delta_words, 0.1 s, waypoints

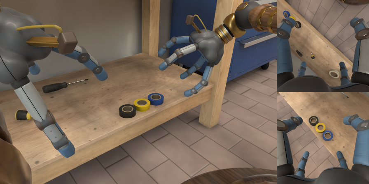R 126 343 744, -74 68 4, 51 52 68, 159, tips 0 -89 179, 89 0 179, 0 89 179, -90 0 179. L -167 227 360, 16 92 36, 50 24 -83, 195, tips 0 110 179, 110 0 179, 0 -110 179, -110 0 179. Camera 487, 0 50 87, 100 0 0

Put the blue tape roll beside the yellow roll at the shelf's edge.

R right 17 up 6 near 8 tipaway 0 close 1t500500500i500500500m500500500r500500500 L right 0 tipaway 0
